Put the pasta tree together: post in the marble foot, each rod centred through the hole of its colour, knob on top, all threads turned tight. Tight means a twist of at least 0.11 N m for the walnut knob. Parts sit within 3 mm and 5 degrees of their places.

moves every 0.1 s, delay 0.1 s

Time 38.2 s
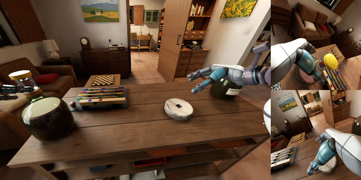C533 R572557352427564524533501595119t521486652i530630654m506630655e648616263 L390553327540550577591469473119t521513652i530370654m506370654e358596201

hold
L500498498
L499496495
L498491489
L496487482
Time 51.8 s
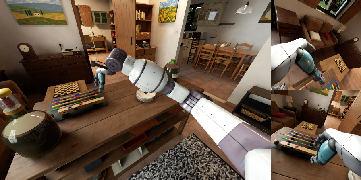C533 R445581384469595494455491589047t522524653i534592655m509592654e579582346 L330542277498550586593469520119t521514652i530370654m506370654e361603174

R487501503505497495500e490481507
R489502503505498495500e491481507
R491502504505498495500e492483506
R492501503505498496500e493484505
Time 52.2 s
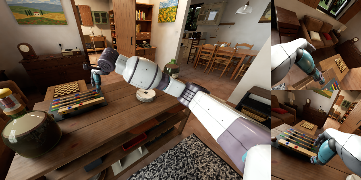C533 R440581386477597500451488586047t522524653i534592655m509592654e574574349 L330542277498550587593469520119t521514652i530370654m506370654e361603173

R493500504504499497500e494486504
R495501503503499497500e495489503
R496500503503499497500e495491502
R497501502e496493502
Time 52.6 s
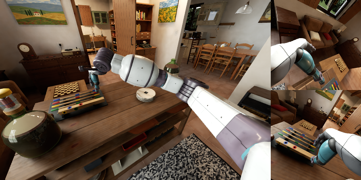C533 R438582388482598505449486585047t522524653i534592655m509592654e572568351 L330542277498550587593469520119t521514652i530370654m506370654e361603174

R498500502502500499500e497493502
R499501501501500499500
hold
hold
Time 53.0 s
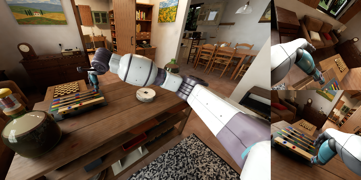C533 R437582388484598507448485584047t522524653i534592655m509592654e571565351 L330541277498550587593469520119t521514652i530370654m506370654e361603174

hold
R493505499500500497500
R483511498501501493500
R468521496502502488500
R456530495503503484500
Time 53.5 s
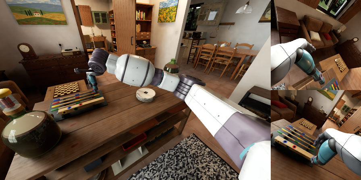C533 R434584388489599508448488585047t522524653i534592655m509592654e565565352 L330541277498550587593469520119t521514652i530370654m506370654e360603174

R449535494503503482500e425493496
R451533494503503482500e426490492
R463525495503502486500
R476517497502501491500
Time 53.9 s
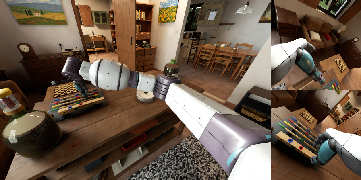C533 R416597386513599510450498587047t522524653i534592655m509592654e537563350 L330542277497550586593469521119t521514652i530370654m506370654e361603173

R489507499
hold
hold
hold
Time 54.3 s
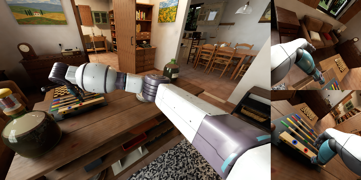C533 R410601385522597512451500587047t522524653i534592655m509592654e526562348 L330542277498550586593469520119t521514652i530370654m506370654e361603174

hold
hold
R500505501
R501512502500501500500
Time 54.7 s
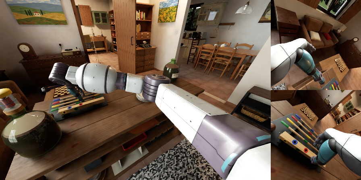C533 R410601385521597512451500587047t522524653i534592655m509592654e526562348 L330542277498550587593469520119t521514652i530370654m506370654e361603174

R502522504
R501528505
R501530504e502512498
R501526502e502510498
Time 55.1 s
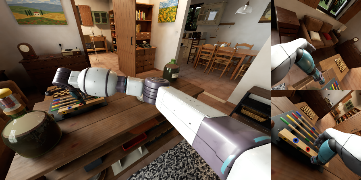C533 R410610387521597512452500588047t522524653i534592655m509592654e527567347 L330542277498550587593469520119t521514652i530370654m506370654e361603174

R501518501e502508499
R501512500e501506499
R500506500
hold
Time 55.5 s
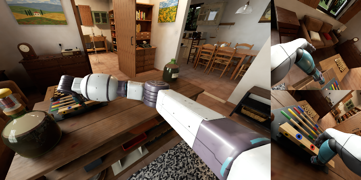C533 R411618388522597512452500588047t522524653i534592655m509592654e527570347 L330542277498550587593469520119t521514652i530370654m506370654e361603174

hold
hold
Rt500502500i500498500m500498500
Rt500505500i500494500m500495500
hold
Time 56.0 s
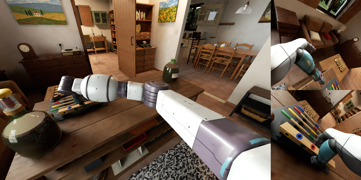C533 R411619388521597512452500588046t522525653i534591655m509591654e527570347 L330542277498550587593469520119t521514652i530370654m506370654e361604174

Rt500505500i500494500m500495500
Rt500504500i500494500m500495500
Rt500504500i500494500m500495500
Rt500504500i500494500m500495500
